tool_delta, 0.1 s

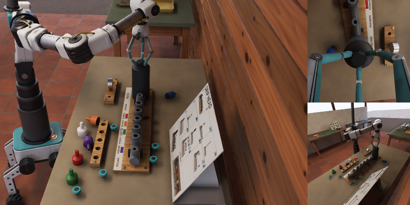R -46 808 1527, 0 100 1, -78 0 63, 37, tips 0 -25 198, 22 12 199, -22 13 199. Base. Camera 1024, 1 56 83, 100 -2 0

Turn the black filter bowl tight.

R500500499500500528485t500523493i471485489m529479488 B500500500
